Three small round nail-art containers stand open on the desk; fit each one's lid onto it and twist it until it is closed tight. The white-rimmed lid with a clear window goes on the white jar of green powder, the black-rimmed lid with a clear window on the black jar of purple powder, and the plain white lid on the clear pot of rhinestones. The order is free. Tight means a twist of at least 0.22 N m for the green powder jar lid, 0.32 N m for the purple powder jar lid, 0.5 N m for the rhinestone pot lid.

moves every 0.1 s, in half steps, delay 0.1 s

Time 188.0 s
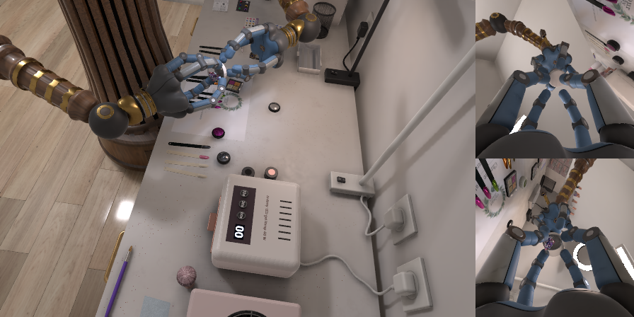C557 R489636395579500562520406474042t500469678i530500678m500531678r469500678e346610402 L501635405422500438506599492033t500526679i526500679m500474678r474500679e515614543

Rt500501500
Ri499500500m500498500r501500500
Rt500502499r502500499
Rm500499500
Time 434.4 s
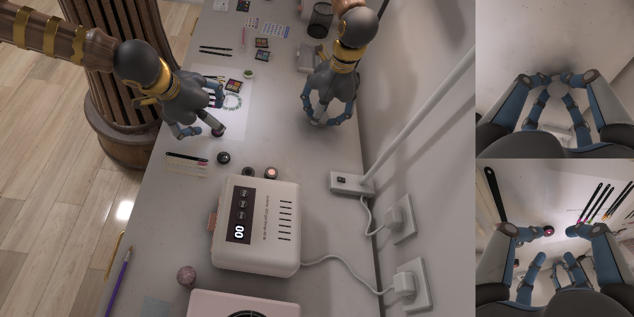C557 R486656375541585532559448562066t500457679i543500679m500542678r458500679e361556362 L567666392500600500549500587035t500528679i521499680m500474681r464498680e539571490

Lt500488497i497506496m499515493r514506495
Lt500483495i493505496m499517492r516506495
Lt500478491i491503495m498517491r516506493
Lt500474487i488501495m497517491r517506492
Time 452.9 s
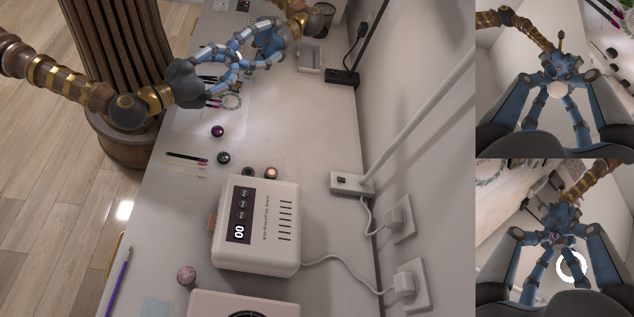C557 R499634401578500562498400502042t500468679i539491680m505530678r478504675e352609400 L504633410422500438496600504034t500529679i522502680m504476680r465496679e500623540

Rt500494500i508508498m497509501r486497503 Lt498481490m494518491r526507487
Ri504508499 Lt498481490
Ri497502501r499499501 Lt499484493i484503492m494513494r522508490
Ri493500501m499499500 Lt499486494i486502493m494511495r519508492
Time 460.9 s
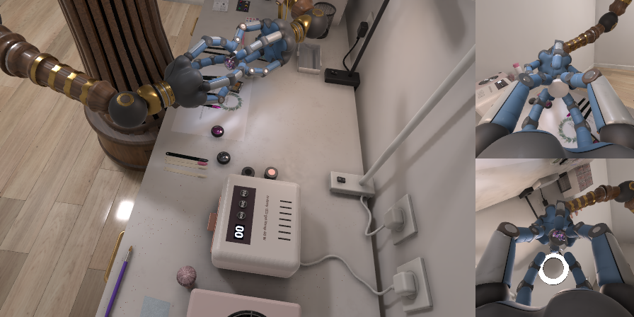C557 R500633401578501562478407529066t500457679i543500679m500543679r457500679e352611403 L506633407422500438448446566035t500529680i521501680m501475680r463499680e513616542

Rt500508500i492500500m500492500r508500500
Rt500513500i488500500m500487500r513500500
Rt500513500i487500500m500487500r513500500
Rt500513499i500500499m500487499r513500499
Ri498500498m500490499r510500499 Lt499484492i486504492m497514493r524505489
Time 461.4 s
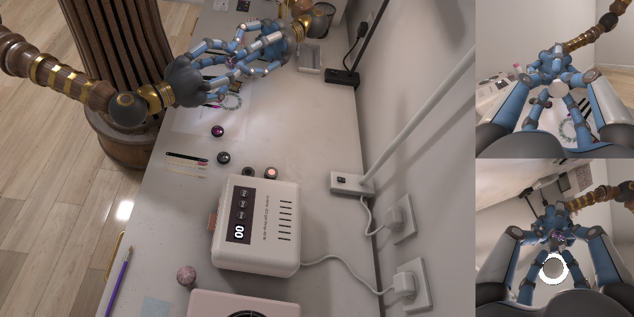C557 R499633401578501562478407529043t500469679i536500680m500532679r468500679e352611403 L506633407422500438448446566035t500529679i521501680m501475681r463499680e513616542

Rt500503498i489500496m500495497r505500497 Lt499483491i483504491m497516492r526505488
Rt500506496i481500494m500491494r508500495 Lt499481491i481504490m497518491r527505487
Rt500511494i477500492m500486492r512500493 Lt499481490i482504490
Rt500512495i476500491m501484493r512500495 Lt499481490
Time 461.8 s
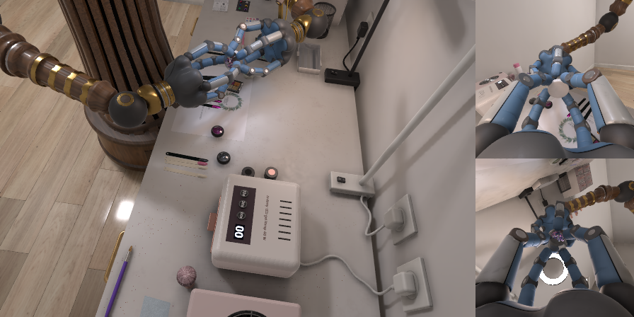C557 R499633402578501562478407529033t500473679i535500680m499526678r478500676e352611403 L506633407422500437448446566034t500529679i521501680m501476680r464499680e513616542

Rt500513494i475500490m501483492r511500495 Lt499481490
Rt500513494i474500489m501482491r512500494 Lt499481491r526505488
hold
hold
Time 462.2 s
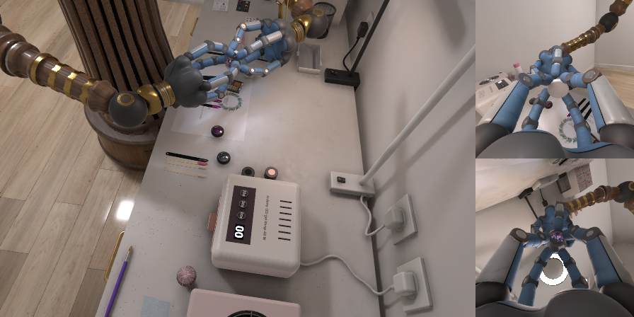C557 R499633402578501562478407529031t500474678i534500680m498525678r481500676e352611403 L506633407422500437448446566034t500529679i521501680m501476680r464499679e513616542

hold
hold
hold
Lt499481491i482504491
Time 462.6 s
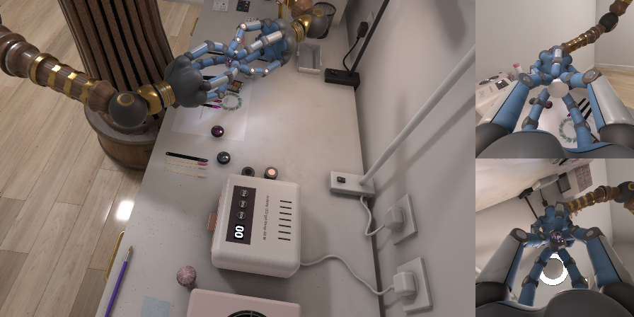C557 R499633402578501562478407529031t500475679i534500680m498525678r481500676e352611403 L506633407422500438448446566034t500529679i521501680m501476680r464499679e513616542

Rt500521488i463500480m502472483r522500486 Lt499471483i470504482m496529483r539505478
Rt500530481i451500468m502459471r534500475 Lt499463476i459503470m497541472r550505467
Rt500531480i450500467m502459470r535500474 Lt499463475i458503469m497542471r550505466
Ri450500466m502459470 Lt499464476m496542471
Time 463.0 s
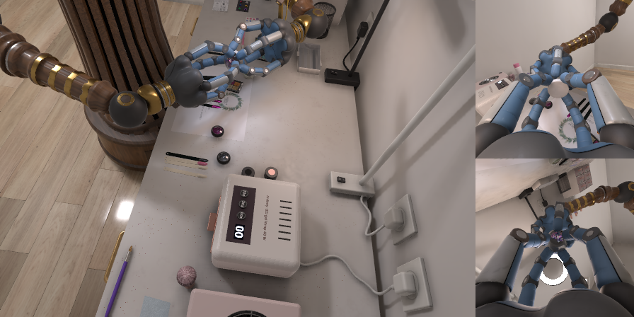C557 R499633402578501562478407529029t500475678i533500680m498524678r482500675e352611403 L506633407422500438448446566033t500529679i520501679m502476680r464498679e513616542

Lt499465477r548506468
hold
hold
L498500502490500494500
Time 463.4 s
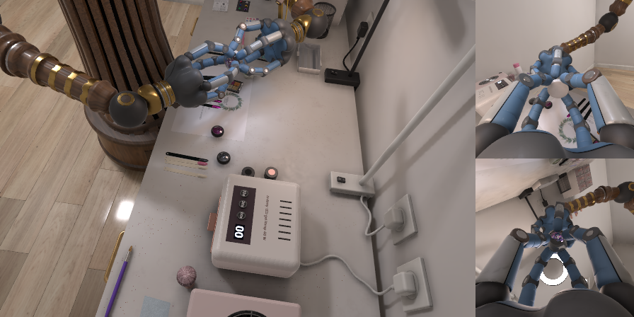C557 R500633402578501562478407529029t500476678i534500680m498524677r482500675e352611403 L506633407422500438448446566033t500528679i520501679m503476680r465498679e513616542

L499500504483500485500
L497498505480500484500t500467479i455500464m498547464r548502469e502498498
L497498505480500484500
L499500504487500488500
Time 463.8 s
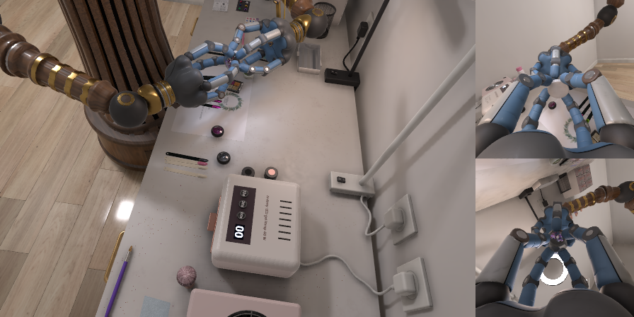C557 R500633402578501562478407529029t500476678i534498680m500524678r483502674e352611403 L506632407422500438444456570033t500528679i520499679m501476680r464498679e512616542

hold
hold
L498500502498500498500
hold
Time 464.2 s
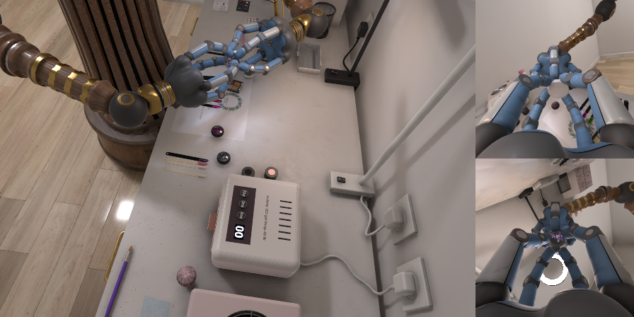C557 R500633402578501562478407529029t500476678i535497680m502524678r484503674e352611402 L505632407422500438442462572033t500528679i519499679m501476680r464498679e512616542

hold
hold
hold
hold
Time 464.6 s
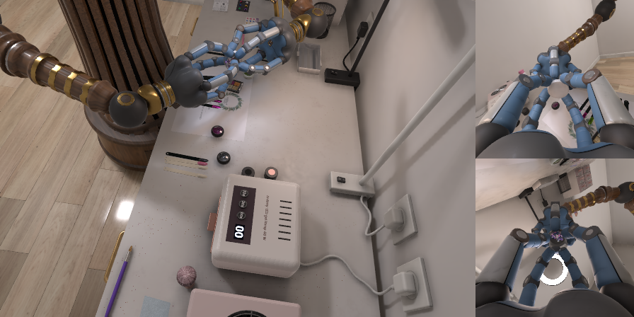C557 R500633402578501562478407529029t500476678i535497680m502524678r484503674e352611402 L505632407422500438442462573033t500528679i519499679m501476680r464498679e512616542

Rr492500500
hold
Rr492499500
Ri451502467m501459470r492499500
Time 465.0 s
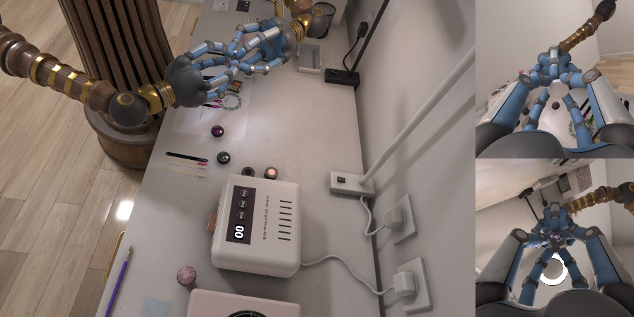C557 R500633402578501563478407530029t500476678i533498680m499524678r479503674e352611403 L506632407422500438442462572033t500528679i519498679m501476680r464499679e512616542

Ri451501467m503459469r497500499
Rr501500499
hold
hold
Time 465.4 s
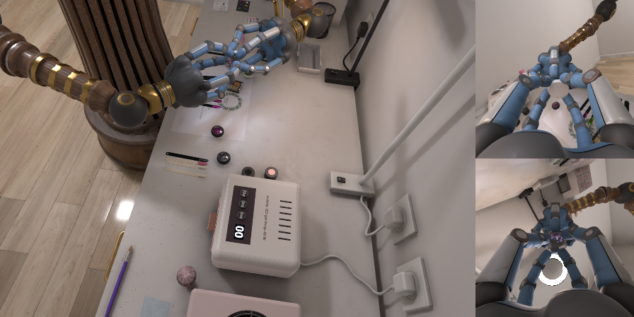C557 R499633402578501563478407530029t500476678i533498680m499524678r474502673e352611403 L506632407422500437442462572033t500528679i519498679m500476680r464499679e512616542

hold
hold
L497500505487500488500
L497500507478500482500
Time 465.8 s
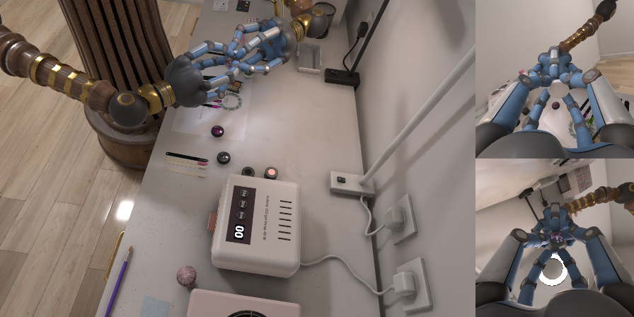C557 R499633402578501563478407530029t500476678i533498680m499524678r476502673e352611403 L506632407422500437442462572033t500528679i519498679m500476680r464499679e512616542

L497500505483502485500
hold
L499502504495500497500
L497502505
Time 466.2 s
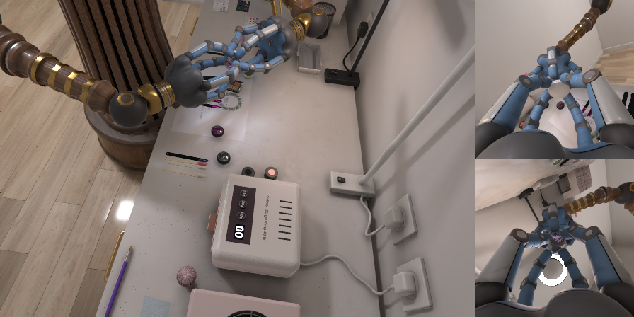C557 R499633402578501563477407530029t500476678i533497680m500524678r476502673e352611403 L505632407422500438440474576033t500528679i517496678m497476680r462501680e511617542

hold
hold
hold
hold
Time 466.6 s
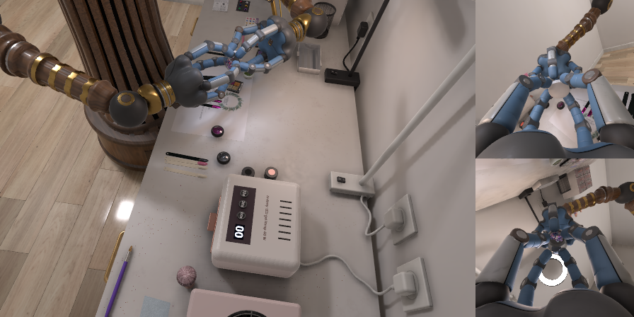C557 R499633402578501563478407530029t500476678i533497680m500524678r476502673e352611403 L505632407422500438440475576033t500528679i517496678m497476680r462501680e510617542

hold
Li462503471
Li508500500
hold
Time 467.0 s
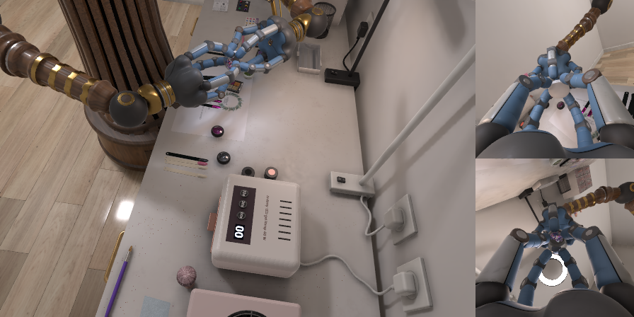C557 R499633402578501563478407530029t500476678i533497680m500524678r476502673e352611403 L505632407422500438440475576033t500528679i517496678m497476680r462501680e511617542

Li508500500
Li508499499m496547464r545503470
Li505499500m493546465r543505472
Lt500466479i499500500m491546465r543506472
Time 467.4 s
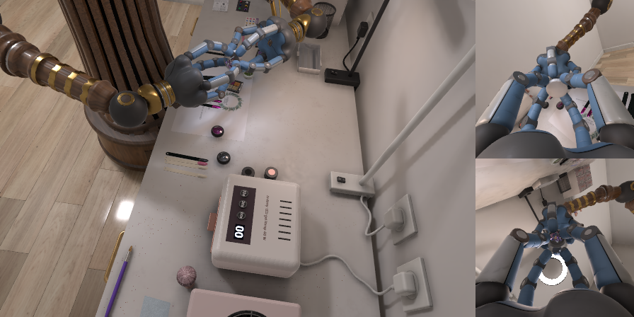C557 R500633402578501562477407530030t500476678i532494679m503525678r476502673e352611403 L505632407422500438440474576033t500528679i527496678m505476680r467497679e510617542

hold
hold
hold
hold
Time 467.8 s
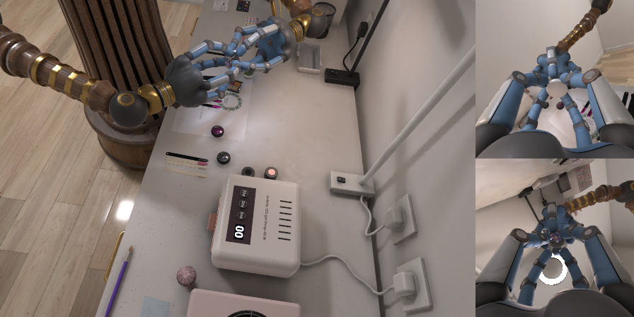C557 R500633402578500562477407530030t500476678i532494679m502525678r476502673e352611403 L505632407422499438440474576033t500528679i526496678m504476680r467497679e510617542

hold
hold
L499498504480500484500
L499498504465500473500
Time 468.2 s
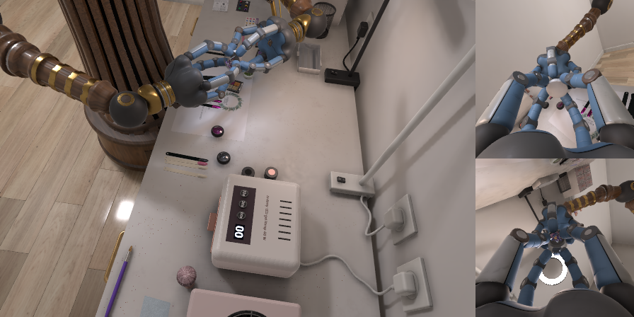C557 R500633402578500562477407530030t500476678i532494679m502525678r476502673e352611403 L505632407422499438440474576033t500528679i526496678m504476680r467497679e510617542

L499498504475500479500
L499498504490500490500
hold
hold
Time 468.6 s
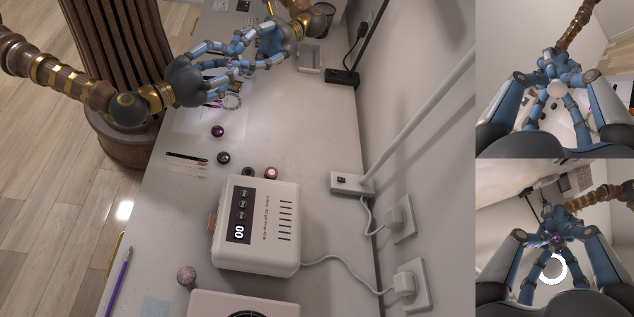C557 R500633402578501562477407530030t500476678i532492679m505526678r476502673e352611403 L505632408422499438438493578033t500528679i526496678m502475680r466499679e508618542

L498500502
hold
Lt500485493i499504501m496527485r525502489
L498500502500500498500t500501500i497504501m498504499r501501500e512494499
